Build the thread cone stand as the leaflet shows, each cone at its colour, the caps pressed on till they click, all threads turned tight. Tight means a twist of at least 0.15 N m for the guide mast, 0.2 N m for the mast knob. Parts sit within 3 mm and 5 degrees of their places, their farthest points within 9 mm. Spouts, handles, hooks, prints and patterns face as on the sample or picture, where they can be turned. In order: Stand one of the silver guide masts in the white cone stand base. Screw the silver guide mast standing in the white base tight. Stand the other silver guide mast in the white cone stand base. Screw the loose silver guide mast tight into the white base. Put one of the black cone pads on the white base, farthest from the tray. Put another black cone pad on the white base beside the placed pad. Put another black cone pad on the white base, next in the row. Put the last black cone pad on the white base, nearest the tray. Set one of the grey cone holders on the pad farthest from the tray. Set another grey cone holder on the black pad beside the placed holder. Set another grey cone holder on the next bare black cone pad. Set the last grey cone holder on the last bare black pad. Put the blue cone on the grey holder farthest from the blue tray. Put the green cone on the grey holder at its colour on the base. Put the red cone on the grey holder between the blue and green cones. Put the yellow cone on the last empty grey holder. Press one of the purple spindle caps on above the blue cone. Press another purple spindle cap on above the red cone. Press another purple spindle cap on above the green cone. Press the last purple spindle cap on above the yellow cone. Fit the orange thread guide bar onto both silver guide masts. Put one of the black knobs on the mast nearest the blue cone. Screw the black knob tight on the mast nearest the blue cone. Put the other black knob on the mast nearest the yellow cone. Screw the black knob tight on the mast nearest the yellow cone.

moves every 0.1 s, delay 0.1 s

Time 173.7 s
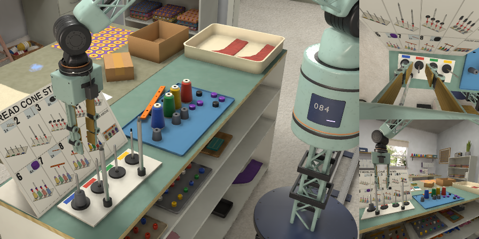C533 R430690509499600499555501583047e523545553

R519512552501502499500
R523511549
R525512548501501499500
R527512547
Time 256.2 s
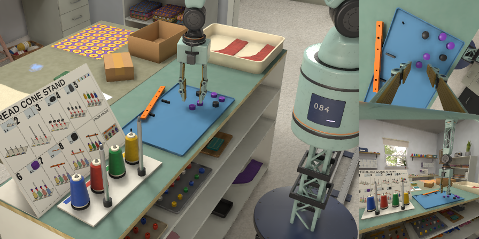C533 R515719631500600500598500478058e530518629

R500520500
R500516500
R500510500
R500507500
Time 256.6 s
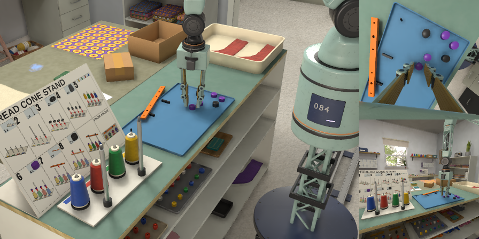C533 R515726631501600500598499478038e525524630

hold
hold
hold
R500500500500500500481
hold
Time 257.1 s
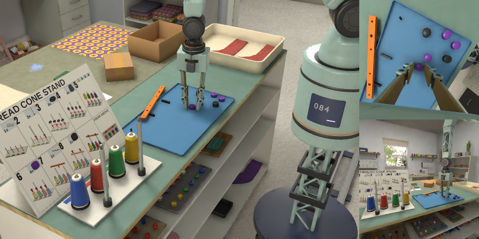C533 R515728631500600500598500478038e524526630

hold
hold
hold
hold
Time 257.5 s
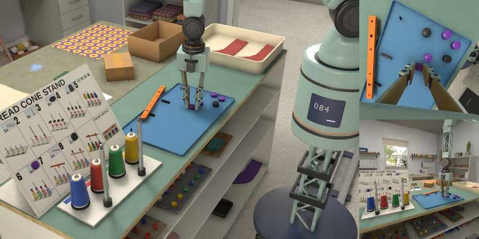C533 R515728631501600500598499478027e524526630

hold
R500500500500500500490
hold
hold
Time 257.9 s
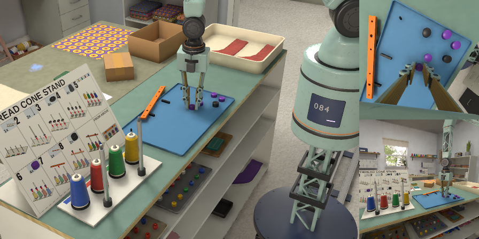C533 R515728631500600500598500478026e524526630

hold
hold
R498494496
R494487491500498500500
R487482480500495500500
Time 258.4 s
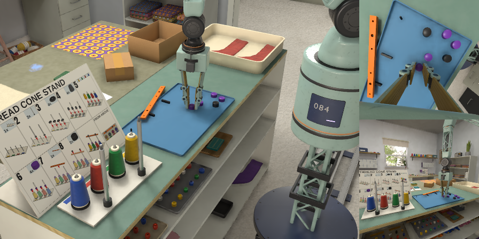C533 R515727631500600500598500478026e525525629

R479482470500492500500
R472482461500490500500
R467483457500489500500
R465486456499489500500
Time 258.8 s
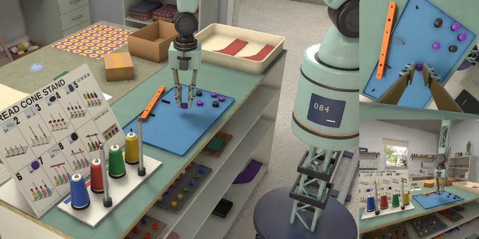C533 R507720619500600501599500488026e528519618

R463488457499489501500
R462487458498489501500
R462488458498489501500
R461489458498489501500
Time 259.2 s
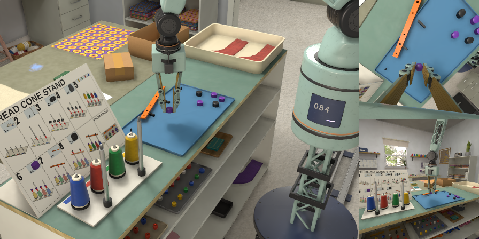C533 R490713599501600501600499507026e530518603

R461489458498489502500
R461488459498489502500
R460489460498488501500
R461489459499488501500
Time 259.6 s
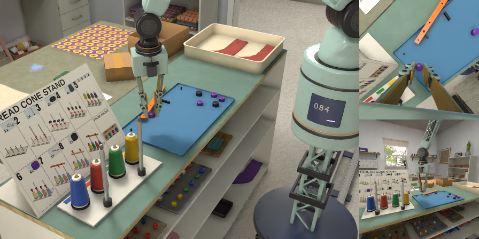C533 R474708582501600501597499523026e529520592

R461489459499489501500
R462488458499489502500
R463489458498489502500
R464489457498489502500
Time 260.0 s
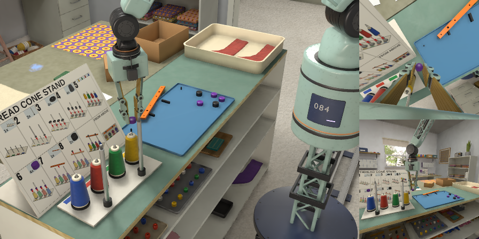C533 R459703567502600501593498537026e527525582

R465488455498489502500
R467489454499488501500
R469490453499488501500
R471489452499489502500
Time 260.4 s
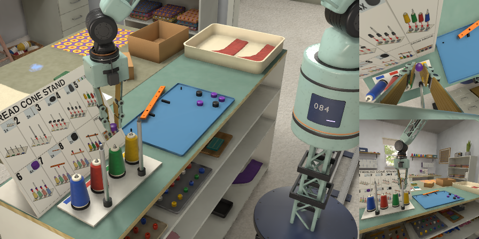C533 R443698546502600501584498554026e525532573

R473489450498489502500
R476490449499489502500
R479491448499489502500
R482492446499489501500
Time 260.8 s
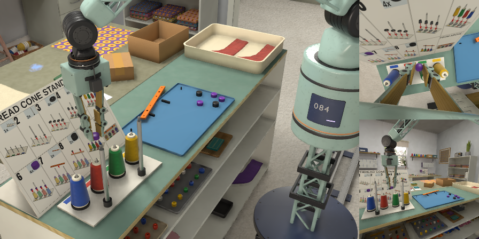C533 R433693525501600501575498567026e522541562

R485493445498488501500
R489496444498488501500
R492498445498489502500
R496501451498491502500
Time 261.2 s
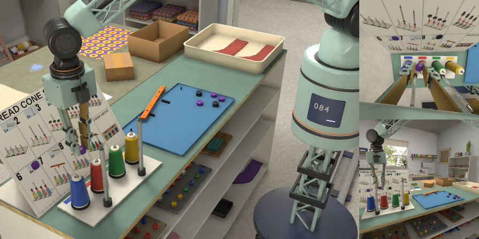C533 R427690502501600501562498578026e521552549

R498506462499493501500
R499509476499495501500
R499510488498497500500
R500507495
